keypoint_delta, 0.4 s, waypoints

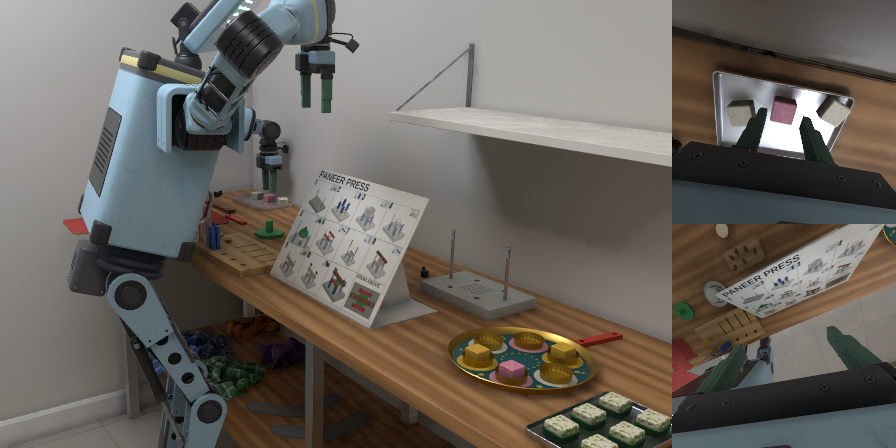R -43 161 1676, 0 100 0, 40 0 -92, 110. L -231 547 2577, 1 100 -1, 55 -1 -84, 45. Base. Camera 603, 0 25 97, 100 -2 0

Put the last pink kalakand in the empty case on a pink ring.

L499521500501501500501501500 B500500500
